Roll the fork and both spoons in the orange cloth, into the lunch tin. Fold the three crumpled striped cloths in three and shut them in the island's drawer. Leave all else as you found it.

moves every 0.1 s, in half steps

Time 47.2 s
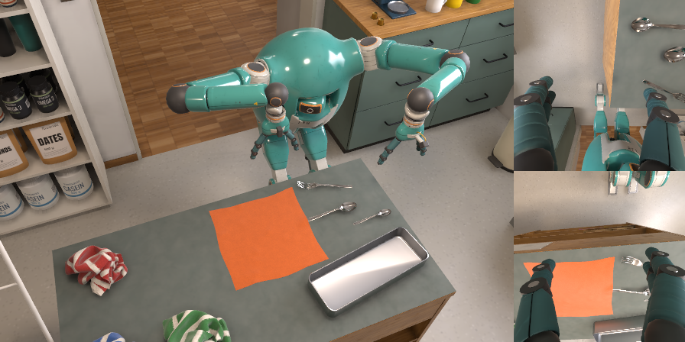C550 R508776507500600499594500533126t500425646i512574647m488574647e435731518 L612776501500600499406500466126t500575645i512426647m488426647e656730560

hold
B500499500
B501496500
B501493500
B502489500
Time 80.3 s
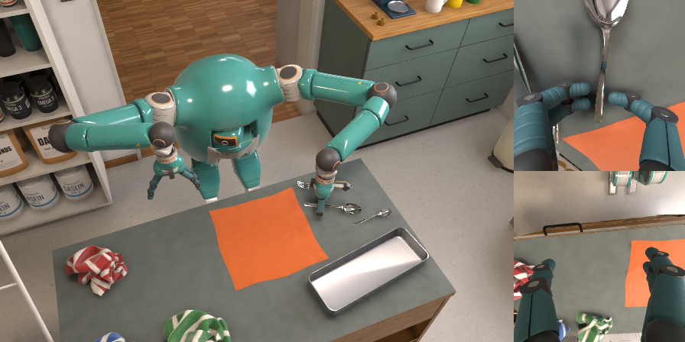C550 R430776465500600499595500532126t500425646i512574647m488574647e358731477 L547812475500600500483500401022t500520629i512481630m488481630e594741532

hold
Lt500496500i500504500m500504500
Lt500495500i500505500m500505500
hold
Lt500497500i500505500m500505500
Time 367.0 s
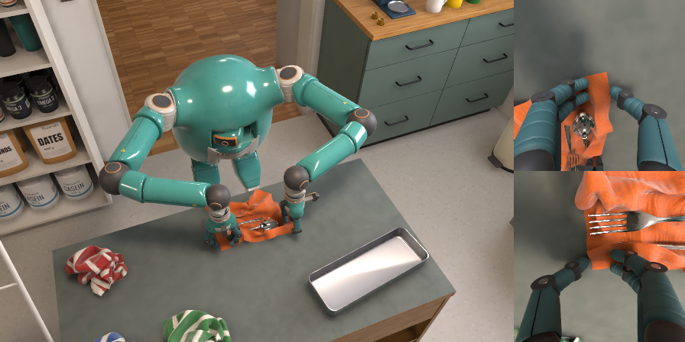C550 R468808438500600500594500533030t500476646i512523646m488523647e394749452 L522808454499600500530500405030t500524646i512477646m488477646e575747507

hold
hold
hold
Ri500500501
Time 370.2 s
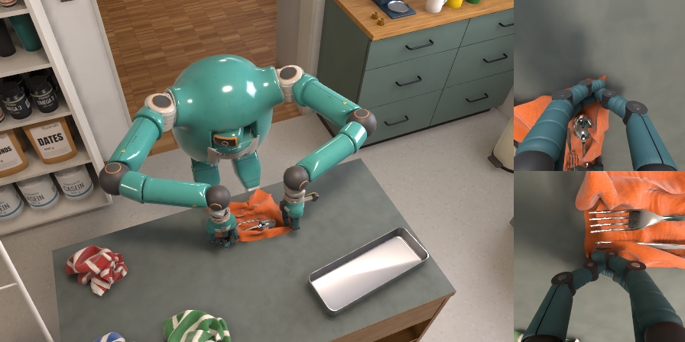C550 R468809438500600500594500533000t500503641i512497643m488507644e394749452 L521808454499600500530500405000t500500644i512500645m488489646e575747507

hold
R500504498 L502504500
R500504498
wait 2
R500502498
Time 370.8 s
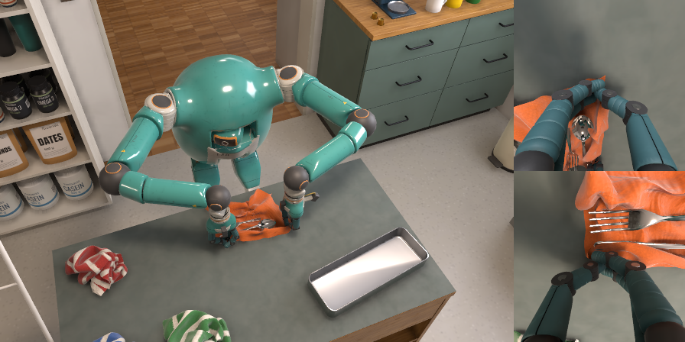C550 R468809438500600500594500533000t500503641i512497643m488507644e394749452 L521808454499600500530500405000t500500644i512500645m488489646e575747507

R500498498 L502500498
R502494498 L502496498
R502490498 L503494495
R502490498 L503494495
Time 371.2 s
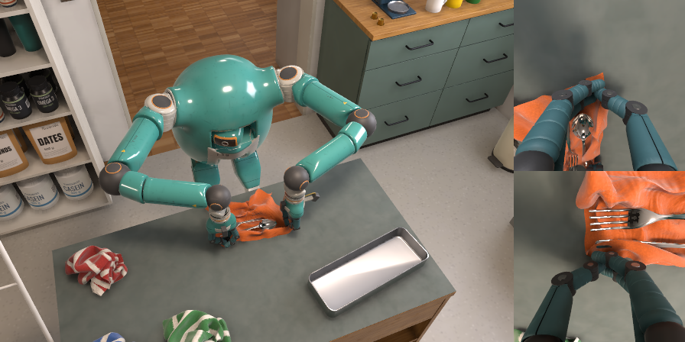C550 R468808437500600500594500533000t500503641i512497643m488507644e395749452 L522808454499600500530500405000t500500644i512500645m488489646e575747507

R501490496 L502494498
R501494496 L503496495
R501496496 L505498493
R503498495 L505498493
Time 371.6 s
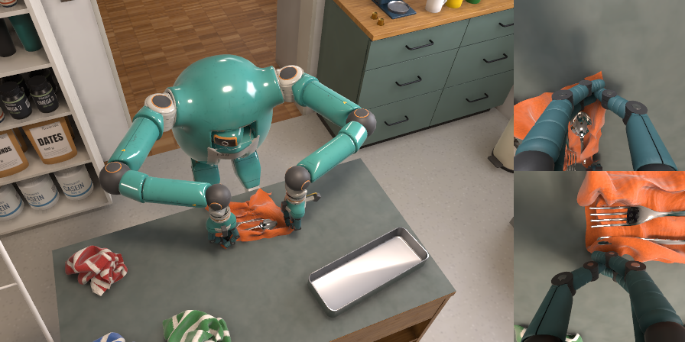C550 R468806436500600500594500533000t500503641i512497643m488507644e395748452 L523807453499600500530500405000t500500644i512500645m488489646e575747507

R503498493 L505498493
R502500489t500509495i500493497m500493498 L507498493
R504500489t500503498i500498500m500498500 L506500491
R504500489t500497501i500503502m500503501 L506500491
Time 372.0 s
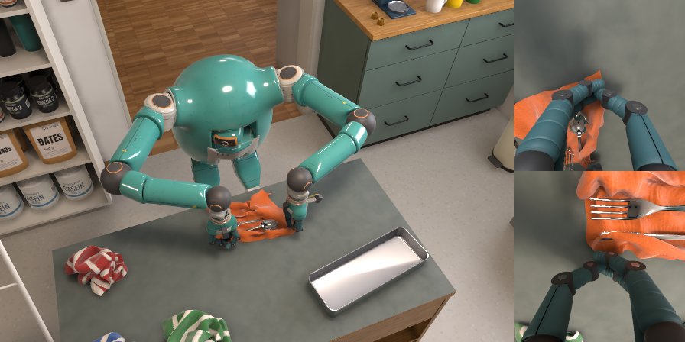C550 R469806434500600500594500533000t500502642i512498644m488508644e396748452 L524806451499600500530500405000t500500644i512500645m488489646e574747507

R504500489t500494502i500505503m500504502 L506500491
R502500489i500505502 L506500491
R502500489i500505502m500502501 L506500491
R504500487t500495501i500506502 L506500491
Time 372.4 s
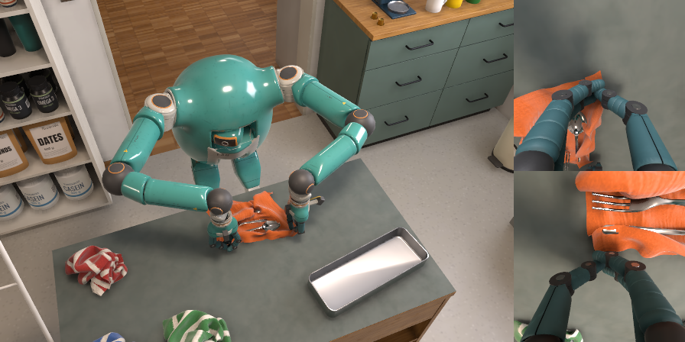C550 R469806432500600500594500533000t500500642i512498644m488511646e397749452 L525806449499600500530501405000t500500644i512500645m488489646e574747506

R504500489 L506500491
R502500489 L506500491
R502500489i500507503m500499500 L507500493
R504500489t500495501 L505500493
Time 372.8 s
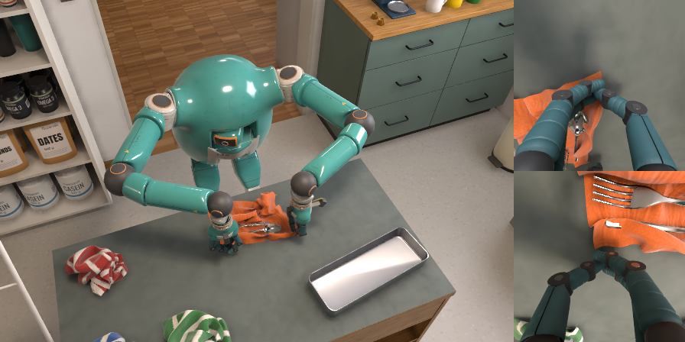C550 R470806430500600500594500533000t500499641i512498644m488511646e398749452 L526806447499600500530501405000t500500644i512500645m488489646e573747506

R504500489t500494501i500508503 L506500491
R502500489 L506500491
R502500489 L506500491
R504500487t500494502i500509504 L506500491
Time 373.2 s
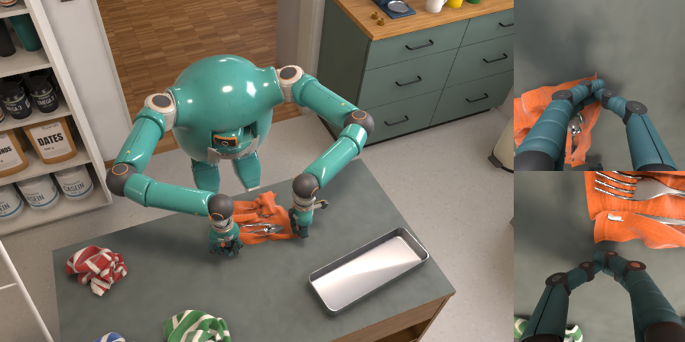C550 R471806427500600500594500533000t500498640i512497644m488510646e400749451 L528806445499600500530501405000t500500644i512500645m488489646e573747505

R504500487i500510504 L506500491
R504500489t500487503i500512505m500500501 L506500491
R502500489t500489503m500497501 L506500491
R502500489t500489503m500496500 L506500491
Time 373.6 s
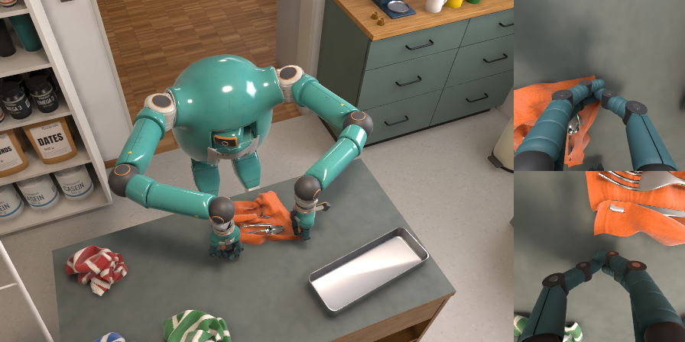C550 R471806425500600500594500533000t500491642i512503646m488510647e401749451 L529806443499600501530501405000t500500644i512500645m488489646e572747505

R504500489t500493502i500505502m500495500 L506500491
R504500489m500495500 L508500490
R502502489t500497501i500499499 L508500490
R502502489t500497500i500495498m500497499 L508500490
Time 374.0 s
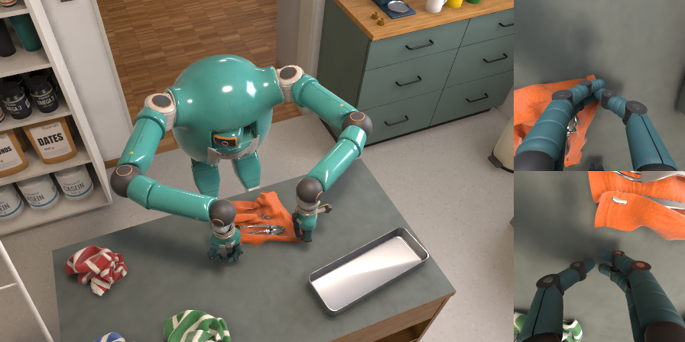C550 R472805422500600500594500533005t500485644i512508648m488505647e403750451 L530806442499600501530501405000t500500644i512500645m488489646e571748504

R503502493t500507496i500488494m500492495
Rt500517492i500483491m500486492
Rt500519491i500484491m500486492
Rt500512495i500490495m500491495
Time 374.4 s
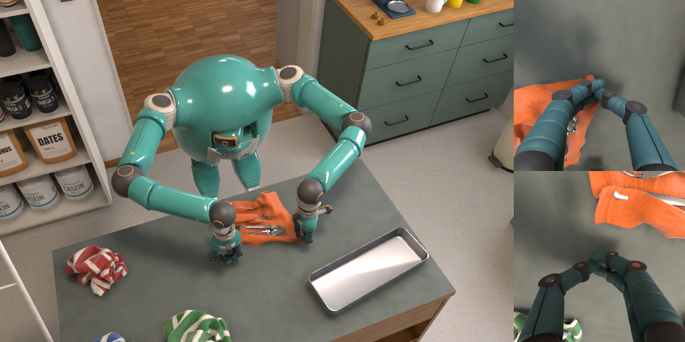C550 R472806421500600500594500533000t500492640i512497643m488498643e403750451 L530806441499600501530501405000t500500644i512499645m488489646e571748504

Rt500504498i500496498m500496498
Rt500498501i500501501m500501501
Rt500492504i500505503m500506503
Rt500492504i500505503
hold
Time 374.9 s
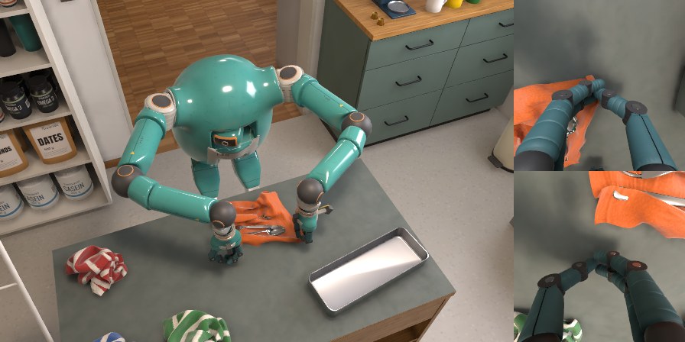C550 R472806421500600500594500533000t500486643i512501645m488502645e403750451 L530806441499600501530501405000t500500644i512499645m488489646e571748504

Rt500495502i500505502m500505502
Rt500485504i500521506m500521506
Rt500462506i500546507m500535507
Rt500451502i500554503m500553503
